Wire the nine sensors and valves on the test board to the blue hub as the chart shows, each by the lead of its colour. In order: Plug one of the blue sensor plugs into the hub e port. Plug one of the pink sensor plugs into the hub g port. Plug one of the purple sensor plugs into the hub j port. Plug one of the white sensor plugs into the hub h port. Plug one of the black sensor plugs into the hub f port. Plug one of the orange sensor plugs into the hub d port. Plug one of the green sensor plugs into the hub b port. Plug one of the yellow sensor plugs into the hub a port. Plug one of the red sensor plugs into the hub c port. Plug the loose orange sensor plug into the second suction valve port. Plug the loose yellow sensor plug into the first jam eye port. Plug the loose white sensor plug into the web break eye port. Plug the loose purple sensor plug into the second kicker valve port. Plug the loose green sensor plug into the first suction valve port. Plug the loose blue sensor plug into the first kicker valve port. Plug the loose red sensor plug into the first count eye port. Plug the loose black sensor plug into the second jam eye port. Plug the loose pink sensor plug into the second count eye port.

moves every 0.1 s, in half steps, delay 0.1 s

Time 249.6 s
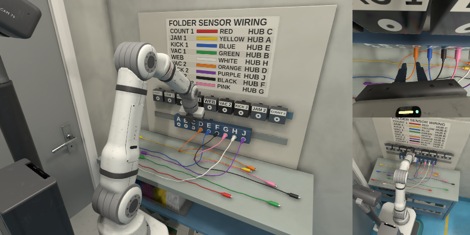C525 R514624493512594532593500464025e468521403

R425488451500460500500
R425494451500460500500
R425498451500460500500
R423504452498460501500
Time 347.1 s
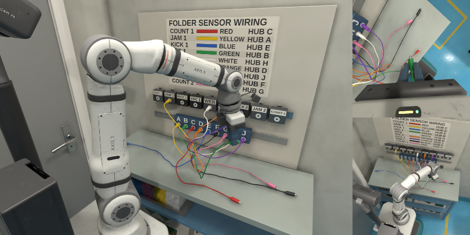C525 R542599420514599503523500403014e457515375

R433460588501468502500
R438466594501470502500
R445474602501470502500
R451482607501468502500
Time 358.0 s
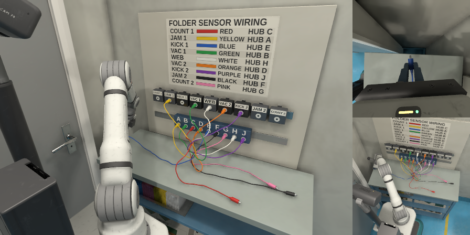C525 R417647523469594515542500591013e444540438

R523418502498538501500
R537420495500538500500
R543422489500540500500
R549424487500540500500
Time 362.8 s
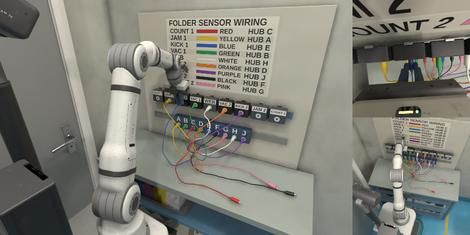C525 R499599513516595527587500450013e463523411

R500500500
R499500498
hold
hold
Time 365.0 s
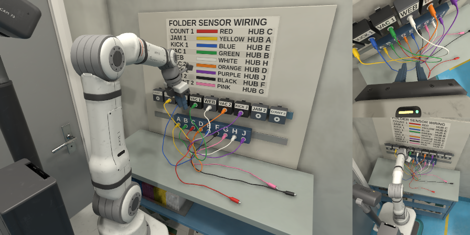C525 R502589476527594521560501420024e452515376

R520516387500538500500
R524524388498536501500
R529534392498536501500
R533542396497536500500
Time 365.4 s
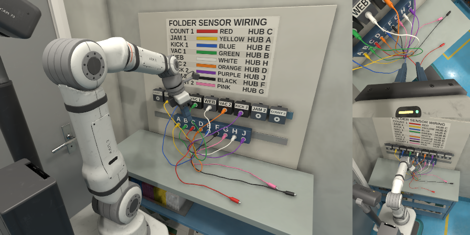C525 R507592449532594513535501406024e444515362

R536548399499536498500
R538556405499536498500
R541564413498538501500
R545572420498538501500
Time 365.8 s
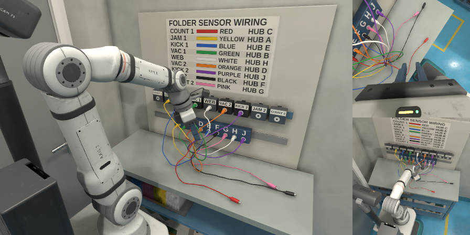C525 R514602428534594504510501400024e438516358

R547578426499536498500
R550580432499536498500
R552584441499536498500
R557588449498536501500
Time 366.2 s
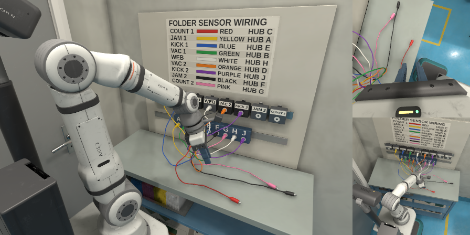C525 R523617413534594495483501401024e441515365

R560592463500536500500
R563592476499538498500
R563588494499536498500
R560578512499532498500
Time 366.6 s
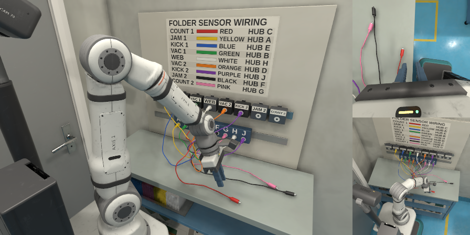C525 R535636404531594486458500409024e460515378

R549562524500526500500
R537546532500522500500
R526530528502516499500
R517516520502508499500
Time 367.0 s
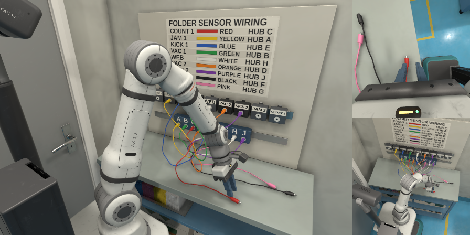C525 R545649408527594480441500420024e479521390

R508506509500504500500
R503502503
hold
hold
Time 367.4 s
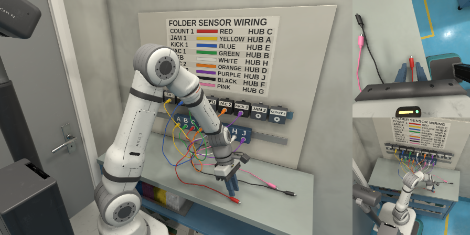C525 R547652411526594478437500422024e483523393

hold
hold
R500508500
R500516500
R500530500500498500500
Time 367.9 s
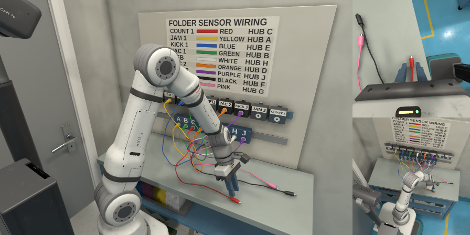C525 R547652411526594479437500422024e484523393

R499538498
R500534497
R502524499
R500512500
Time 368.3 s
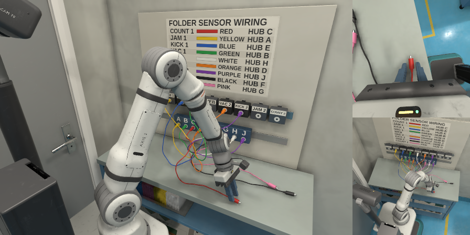C525 R547659411526594479438500422024e488525396

hold
hold
R500498500502500499476
hold
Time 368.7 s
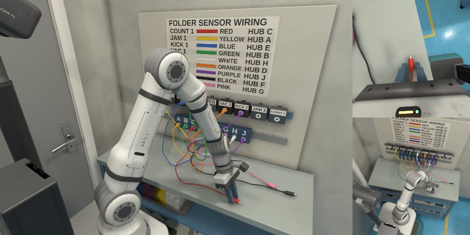C525 R547660411526594479438500422024e489526396

hold
hold
hold
hold
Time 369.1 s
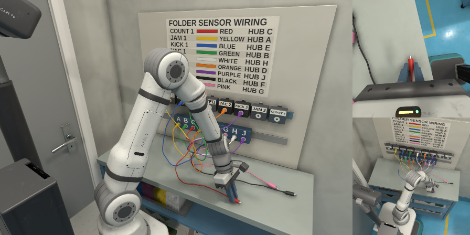C525 R547660411527594479438501422014e489526396

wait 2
R498488494499498498500
R491472486499494498500
R480452470500488500500
R467438457498480501500
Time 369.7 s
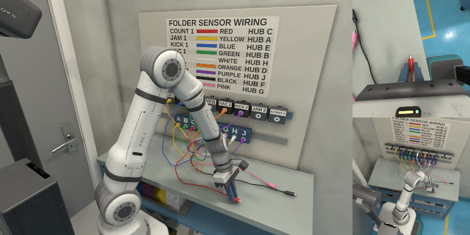C525 R546657409528594480440501420014e487524394

R454428458498474501500
R444422471500470500500
R442418502500470500500
R443414532498468501500
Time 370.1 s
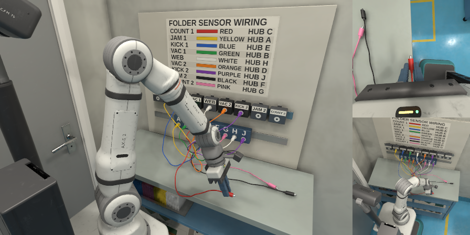C525 R536641402532594486456501410014e467517382

R446416556500468503500
R449420569501468502500
R448426578501468502500
R447432584501468502500
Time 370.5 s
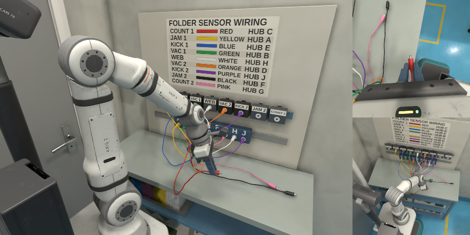C525 R525624413534594493478500402014e448515371

R443440587500468503500
R437446590500468500500
R433456591500468500500
R428464592501468502500
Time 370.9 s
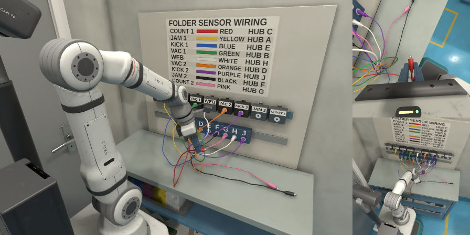C525 R513612430535594500501500400014e443515364

R427472593500468503500
R425476594501468502500
R424480596501468502500
R424484596501468502500
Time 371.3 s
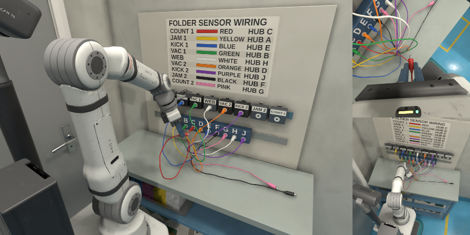C525 R498606449534594508523500403014e446515363

R425486597500468500500
R428484600500468500500
R430482603501468502500
R435480602501468502500
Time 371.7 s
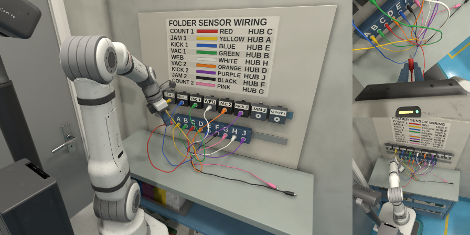C525 R483603468531594515545499411014e450515372

R440478606500468500500
R444474607500468500500
R451472609501468502500
R458472611501468502500
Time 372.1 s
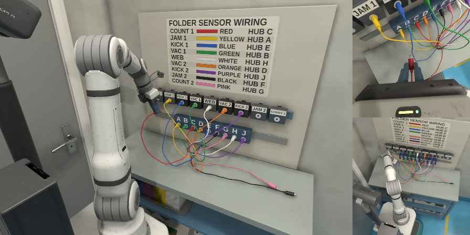C525 R470598490527594521564499423014e451516386

R466476612501468502500
R471482611500470500500
R480496603502472499500
R488508591503476500500
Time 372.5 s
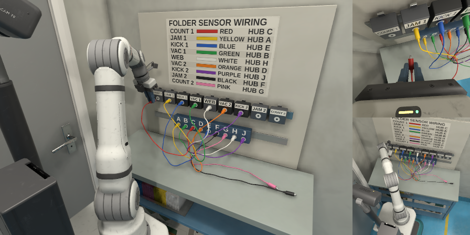C525 R463593512521594526579499439014e450520403

R497520568501482502500
R503526547500488500500
R503524529
R503516516502498499500
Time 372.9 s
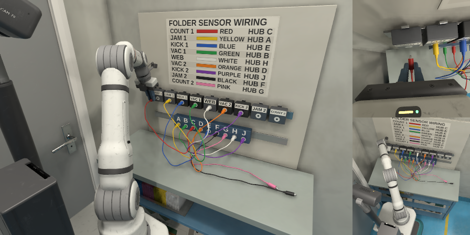C525 R463598526518594529586500449014e451525416

R502506506
hold
hold
hold
hold
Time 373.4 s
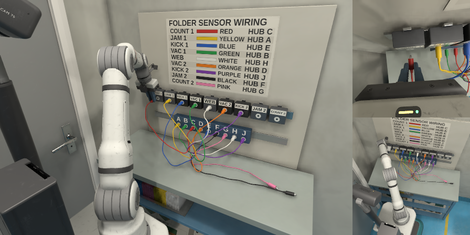C525 R463599527518594529586500449014e451526418

R500500500500498500500
R504498507500498503500
R507498512498498504500
R510500515497498503500
R509502516
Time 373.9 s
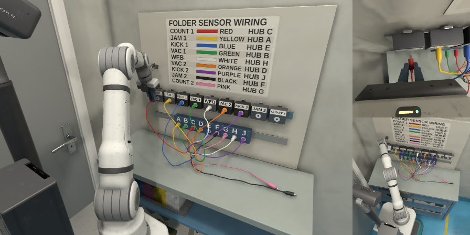C525 R464599528516594529587501450014e452527419

R509498516
R511498517
R510498518
R510498518
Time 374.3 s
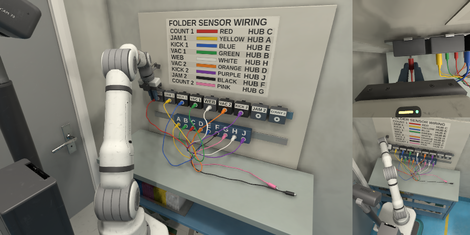C525 R465599531516595527587500450014e452529423

R510500521
R511500522
hold
hold
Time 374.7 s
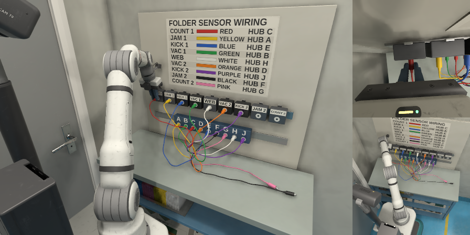C525 R466599532515595526587500450014e453530425

R503498510
R500498503
R497498500
R496498495
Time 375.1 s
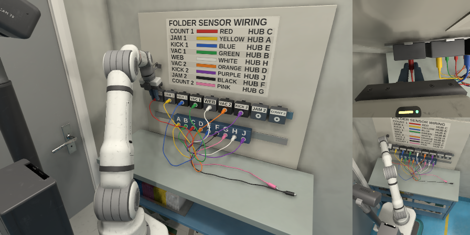C525 R466599532516595527587500450014e453530424

hold
R496498495
hold
hold
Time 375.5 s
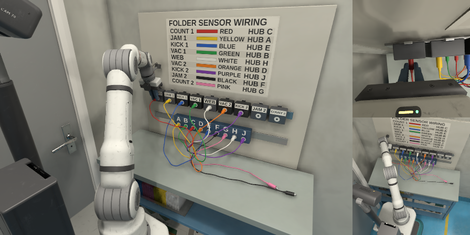C525 R466599532516594529587500450014e453529423

R496498495498500501511
hold
hold
hold
hold
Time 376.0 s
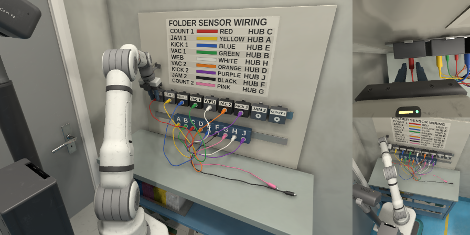C525 R466599532516595528587500450025e452529423

R502494493
R507484484500502500500
R519470463500508500500
R533462443500514500500
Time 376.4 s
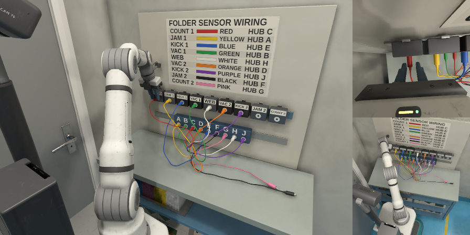C525 R467597530516595528586500450025e453528422

R546462424500516500500
R556470411500520500500
R565480406500522500500
R568488404500524500500
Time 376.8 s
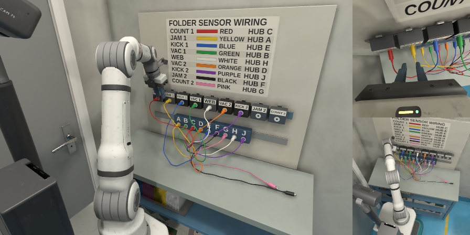C525 R477590514519595526579501439025e454522409

R569492405500522500500
R568496406499522498500
R568498406499524498500
R569502405499524498500
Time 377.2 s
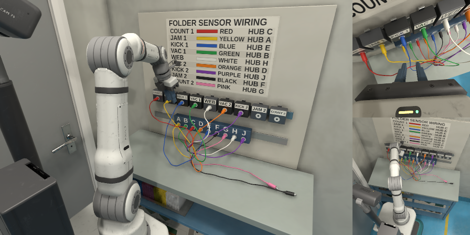C525 R491589494523594523568501427025e455517393

R573504407500524500500
R574504408500522500500
R576506413499522498500
R577508414499522498500
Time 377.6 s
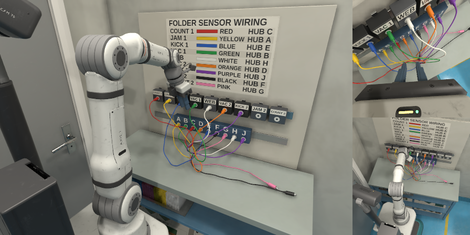C525 R507589475527594519555501417025e454515381

R582512418499524498500
R585514421499524498500
R586516422499524498500
R589518425499522498500
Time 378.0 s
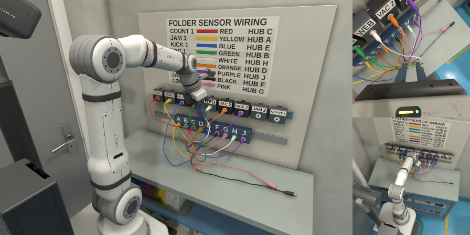C525 R524592458530594514541501409025e453515376

R593520430500522500500
R594522434500522500500
R596524437499524498500
R599528440499524498500
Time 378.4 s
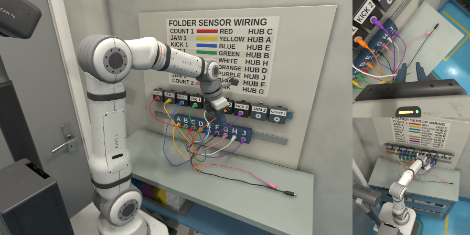C525 R542596443531594510526501403025e456515377

R601530446499524498500
R601532449499522498500
R602532450499522498500
R603534455499522498500
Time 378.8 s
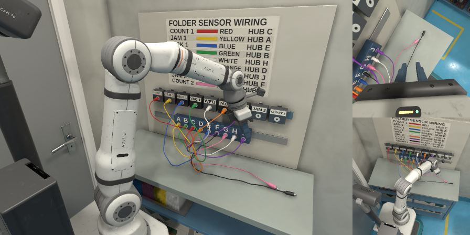C525 R563603432533594504510501400025e466517382

R604538459499524498500
R601544462499524498500
R600550463499522498500
R597556466499522498500
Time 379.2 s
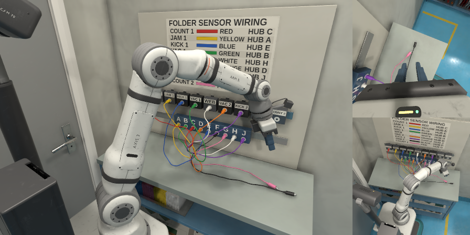C525 R584611423533594498493500400025e483521387

R589566469500522497500
R580576474500524497500
R564586480500522500500
R549596487500522500500
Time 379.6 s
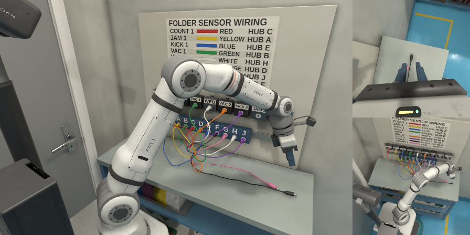C525 R601625417533594492476500403025e500530391

R527596495499520498500
R508588504500518497500
R494572508500516497500
R489556509500512500500
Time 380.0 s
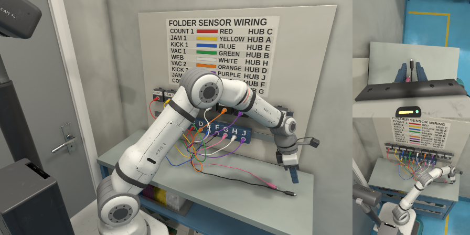C525 R606644416532594488463500407025e512540394

R488538507500508500500
R491524505
R494512502500502500500
hold
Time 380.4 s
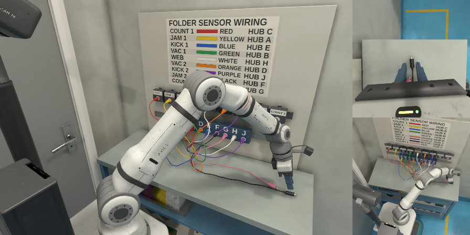C525 R604652417531594486458500409025e514542397

hold
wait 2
R500508500
R500516500
R502530499
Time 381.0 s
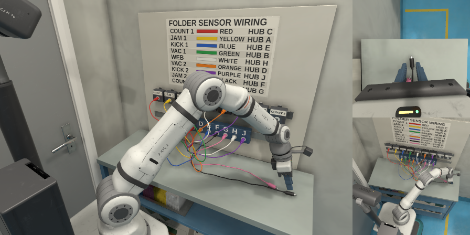C525 R604652417531594486458500409025e515543397

R500538497
R499536498
R499524498500498500500
R500510500
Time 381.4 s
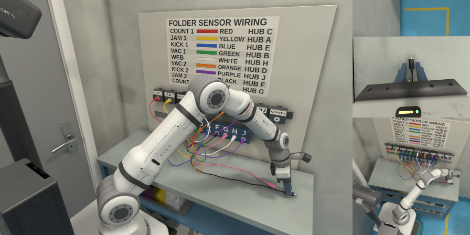C525 R604659417531594486458500409025e518546398

hold
R500500500
R500500500500500500476
hold
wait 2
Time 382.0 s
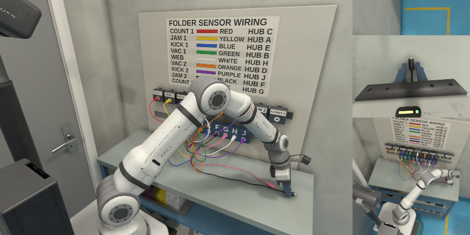C525 R604661417531594486459500409025e518547398

hold
hold
hold
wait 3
R502488499
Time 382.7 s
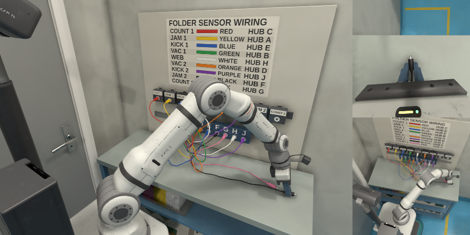C525 R604661417531594486459500409013e518547398

R506476498500496500500
R513456494500486500500
R521444490500476500500
R525434489500468500500
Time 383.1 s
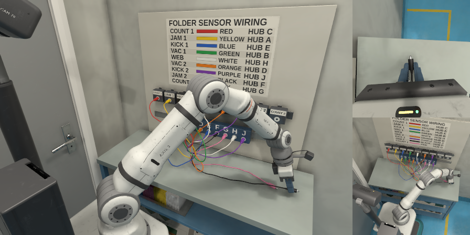C525 R606655416532594488465500406013e517545397

R522430495500464500500
R508428509500462500500
R492428522502460499500
R479430534500460500500
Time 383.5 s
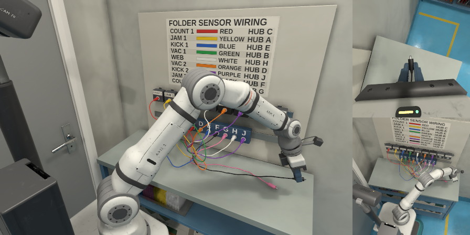C525 R609640417534594497490500401013e513540393

R471434540500460500500
R466438544500460500500
R462438545500460500500
R459440545500460500500
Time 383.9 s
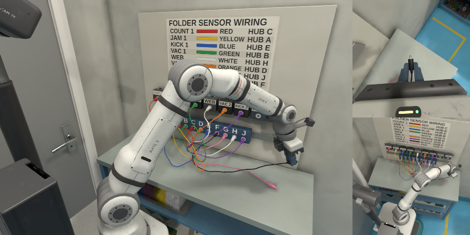C525 R603627425534594506519500402013e504533391

R459440545500460500500
R459442545500460500500
R459442548500460500500
R459442548500460500500
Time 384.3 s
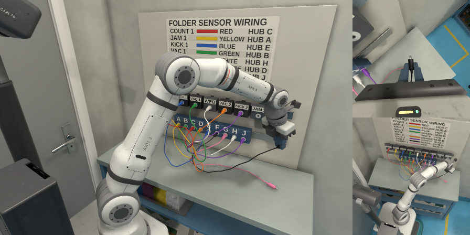C525 R594614434531594515546500411013e496528391

R458444549501460502500
R457448552501460502500
R459450553500460500500
R460456558500462500500
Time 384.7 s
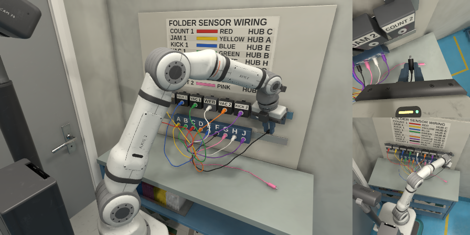C525 R586604443525594523567500425013e490525391

R464468559500464500500
R474486556500470500500
R483502548500478500500
R491508533501488502500
